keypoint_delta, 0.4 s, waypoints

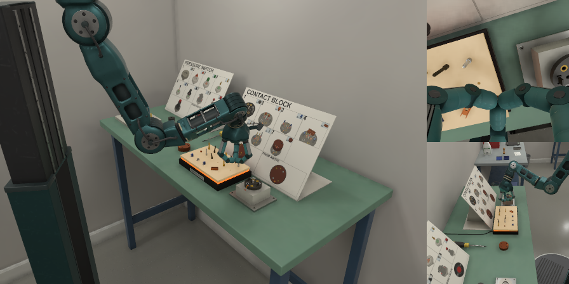R 72 563 1012, 0 100 0, -15 0 -99, 3, tips 0 -10 136, 8 5 136, -8 5 136. Base. Camera 650, 0 43 90, 100 1 0

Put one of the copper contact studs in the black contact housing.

R531499450504500493492500507t500502498i496498497m503498497 B500500500
